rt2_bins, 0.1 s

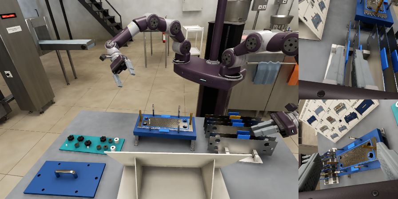R 595 -100 298, 21 81 -54, 46 -57 -68, 93. L 331 460 149, 57 -67 -48, -76 -65 2, 17. Base. Camera 1003 587 651, -54 -66 -52, -76 65 -4

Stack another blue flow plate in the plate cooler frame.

0 128 128 128 128 128 128 0 128 128 128 128 128 128 208 128 128 128
